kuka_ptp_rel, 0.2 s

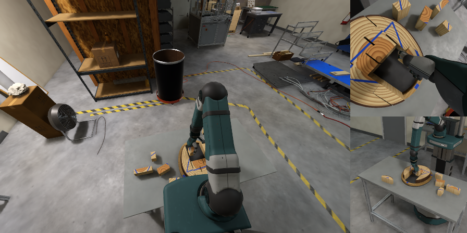R joints 4 52 118 10 -98, 434 -60 114, 4 -60 -80, -6 80 -60, 0, tips 81 74 80, 23 53 77, 5 52 79. Torso joints 847. Base. Camera 17 163 976, 65 -8 -76, -12 -99 0

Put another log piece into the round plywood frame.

PTP_REL {A1 0.10, A2 0.95, A3 -0.54, A4 -0.43, A5 -0.77}
